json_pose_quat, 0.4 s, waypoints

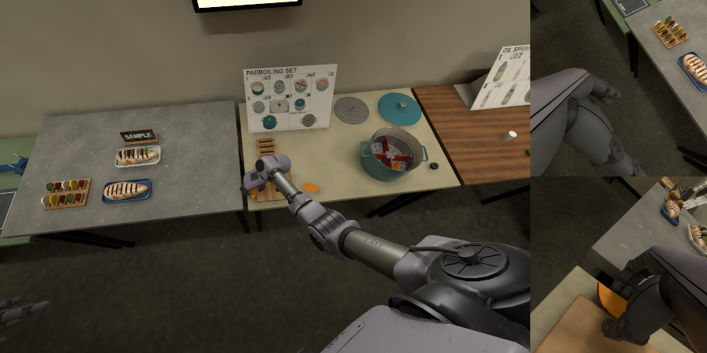R 508 -183 30, 0 0 -100, 42 91 0, 40, tips 15 19 124, 23 75 125, 5 75 125, -11 40 66, -27 38 59. L 426 385 446, 3 -51 -86, -47 -77 44, 96, tips 15 12 123, 26 -105 124, 5 -106 125, -16 -106 122, -40 -102 103. Base. Head -35 66. Camera 209 -34 933, 33 -23 -91, -57 -82 0
{"right": {"position": [0.508, -0.183, 0.030], "rotation": [0.000, -0.214, -0.977, 0.000], "gripper": 0.040, "thumb": [0.015, 0.019, 0.124], "index": [0.023, 0.075, 0.125], "middle": [0.005, 0.075, 0.125], "ring": [-0.011, 0.040, 0.066], "little": [-0.027, 0.038, 0.059]}, "left": {"position": [0.426, 0.385, 0.446], "rotation": [0.254, 0.937, -0.228, 0.079], "gripper": 0.096, "thumb": [0.015, 0.012, 0.123], "index": [0.026, -0.105, 0.124], "middle": [0.005, -0.106, 0.125], "ring": [-0.016, -0.106, 0.122], "little": [-0.040, -0.102, 0.103]}, "base": [0.000, 0.000, 0.000], "head": [-0.612, 1.152]}

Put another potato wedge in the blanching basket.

{"right": {"gripper": 0.032, "thumb": [0.015, 0.024, 0.124], "index": [0.023, 0.070, 0.125], "middle": [0.005, 0.070, 0.125], "ring": [-0.012, 0.040, 0.065], "little": [-0.027, 0.037, 0.059]}}
